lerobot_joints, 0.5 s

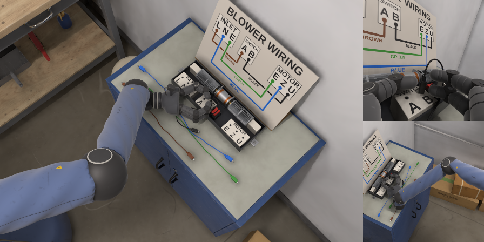R joints 70 30 -114 66 -45 -94 -108, 992 -497 64, 61 -79 1, -78 -60 18, 20, tips 0 -22 159, 15 20 160, -15 20 160. Torso joints 902. Base. Camera 536 -736 1184, 28 23 -93, 64 -77 0
{"j1.pos": 70.3, "j2.pos": 30.2, "j3.pos": -113.7, "j4.pos": 65.8, "j5.pos": -44.5, "j6.pos": -93.8, "j7.pos": -108.1, "grip.pos": 13, "thumb_x.pos": 0.0, "thumb_y.pos": -22.1, "thumb_z.pos": 158.7, "index_x.pos": 15.2, "index_y.pos": 20.2, "index_z.pos": 160.1, "middle_x.pos": -15.2, "middle_y.pos": 20.5, "middle_z.pos": 160.3, "t1.pos": 901.6, "forward.pos": 0.0, "left.pos": 0.0, "turn_left.pos": 0.0}

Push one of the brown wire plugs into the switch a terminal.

{"j1.pos": 76.4, "j2.pos": 39.1, "j3.pos": -115.0, "j4.pos": 84.6, "j5.pos": -38.5, "j6.pos": -88.6, "j7.pos": -95.7, "grip.pos": 13, "thumb_x.pos": 0.0, "thumb_y.pos": -22.2, "thumb_z.pos": 159.3, "index_x.pos": 15.2, "index_y.pos": 20.1, "index_z.pos": 160.0, "middle_x.pos": -15.2, "middle_y.pos": 20.2, "middle_z.pos": 160.3, "t1.pos": 901.7, "forward.pos": 0.0, "left.pos": 0.0, "turn_left.pos": 0.0}
